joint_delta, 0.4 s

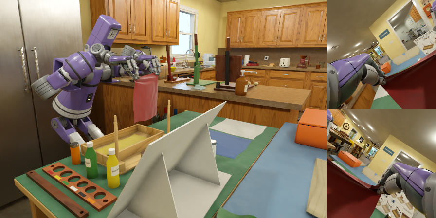R joints 107 64 -43 118 47 -72 46, 602 -267 308, 55 1 -84, 84 0 55, 0, tips 14 39 126, 25 49 125, 6 49 127, -10 43 56. L joints 124 10 -66 103 23 -102 69, 600 -55 307, 54 0 -84, -84 -1 -54, 0, tips 15 -40 126, 25 -48 125, 8 -49 127, -10 -43 56. Torso joints 319. Base. Camera 1154 -1111 424, -42 87 -26, 90 44 1

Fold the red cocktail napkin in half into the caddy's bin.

R501500501500502501498500t502518494i497492497m500492496r500499501 L500502500502500499500500t501484494i497507497m498508496r500501500 B503449412
